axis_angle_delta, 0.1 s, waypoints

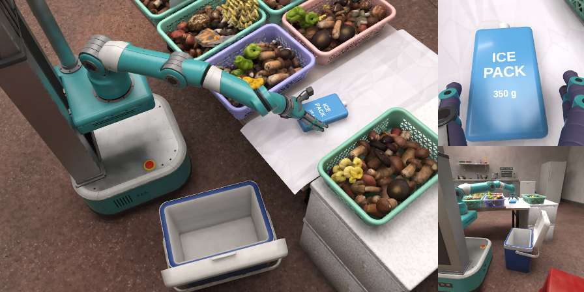R 623 -404 594, 76 -4 -65, -5 -100 0, 106, tips 0 -64 122, 10 63 123, -10 62 123. Camera 131 -1092 1773, 12 51 -85, 93 -37 -8

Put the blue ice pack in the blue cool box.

position: 0.3 0.2 -0.7; rotation: -0.05 0.59 -0.81 2.3; thumb: 0.0 0.0 0.0; index: 0.0 0.0 0.0; middle: 0.0 0.0 0.0
